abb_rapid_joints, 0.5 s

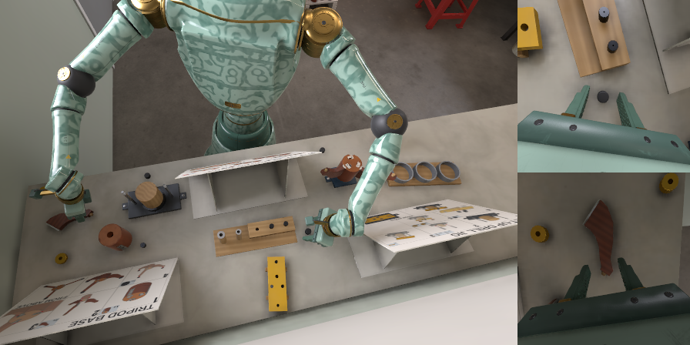R joints 73 39 -79 56 -146 84 54, 621 -410 49, 17 -25 -95, -82 -57 0, 50. L joints 75 53 -94 68 -89 71 -112, 512 352 21, -3 -38 -92, -100 10 -1, 50. Torso joints 305. Base. Camera 774 194 966, -42 -5 -91, -21 98 4
T_ROB_R: MoveAbsJ [73.4,38.6,-79.2,56.3,-145.9,83.7,54.3], vmax, fine, tool0;
T_ROB_R: g_MoveTo 50.1;
T_ROB_L: MoveAbsJ [74.6,53.1,-94.3,67.6,-89.3,71.5,-111.6], vmax, fine, tool0;
T_ROB_L: g_MoveTo 50.0;
Set_torso [305.2];
Set_base [0.0,0.0,0.0];

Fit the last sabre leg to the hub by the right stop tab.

T_ROB_L: MoveAbsJ [74.2,52.9,-94.2,67.1,-89.1,71.2,-111.8], vmax, fine, tool0;
T_ROB_L: g_MoveTo 10.0;
Set_base [0.0,-0.1,0.0];
